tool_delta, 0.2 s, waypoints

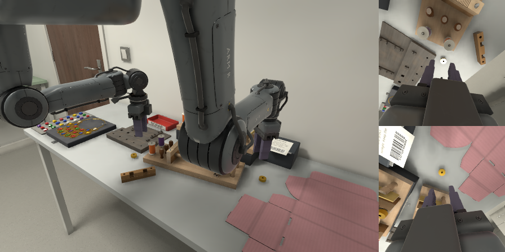R 242 382 622, 0 100 0, 15 0 -99, 36. L -190 381 775, 0 100 0, -20 0 -98, 36. Base. Camera 503, 0 42 91, 100 -1 0

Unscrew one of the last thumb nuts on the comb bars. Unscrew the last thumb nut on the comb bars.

R478497499500500537500 L524492500500501547500 B500500500
